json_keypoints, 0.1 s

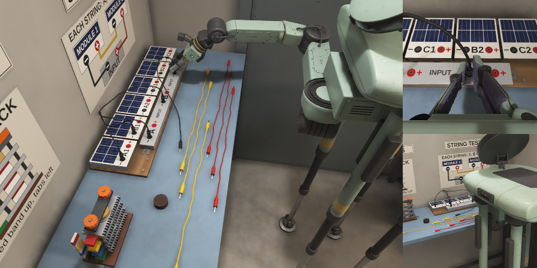R 739 -340 69, 69 -4 -72, -5 -100 0, 11. Camera 499 699 806, 8 -67 -74, -99 -12 -1
{"arm": {"points": [655.8, -335.3, 155.6, 739.9, -324.4, 69.3, 738.2, -355.3, 69.3]}}

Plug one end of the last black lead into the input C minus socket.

{"arm": {"points": [655.8, -336.3, 156.6, 740.3, -317.9, 70.3, 737.9, -363.8, 70.3]}}
